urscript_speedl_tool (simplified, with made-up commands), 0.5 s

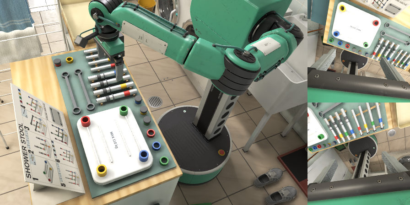R -180 661 1154, 22 95 -21, -17 25 95, 110. L -90 612 630, 0 100 0, -56 0 83, 110. Base. Camera 1906, 7 78 62, 100 -8 0

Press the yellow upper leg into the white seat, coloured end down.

right: speedl(in_tool([0.023, 0.024, 0.187, 0.39, -0.51, 0.33]), a=5)
right: rq_move(0)
left: speedl(in_tool([0.000, 0.000, 0.000, 0.00, 0.00, 0.00]), a=5)
left: rq_move(0)
set_base([0.000, 0.000, 0.000])
